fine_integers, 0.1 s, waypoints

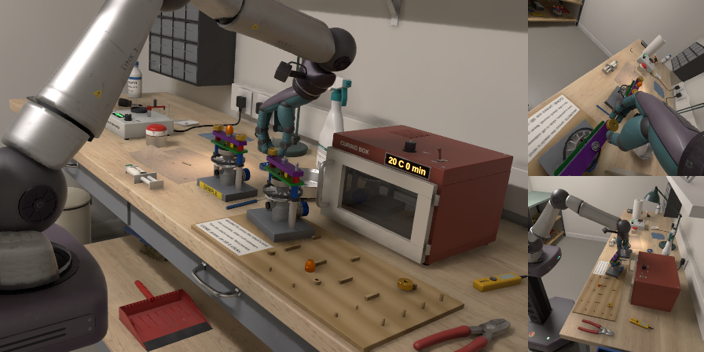R 585 148 164, 0 0 -100, -14 99 0, 21, tips 15 29 125, 24 65 126, 7 65 126, -10 40 66, -21 40 59. Base. Camera -97 -702 456, 58 75 -31, 80 -59 7
58461,14782,16353,-2194,31304,8,2137,1515,2857,12476,2377,6492,12580,651,6496,12551,-966,3998,6580,-2113,3960,5925,0,0,0

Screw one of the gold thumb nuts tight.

58373,14820,16333,-2568,31319,24,1519,1511,3206,12472,2372,6084,12572,651,6093,12552,-973,4022,6539,-2173,3971,5915,18,1,-7
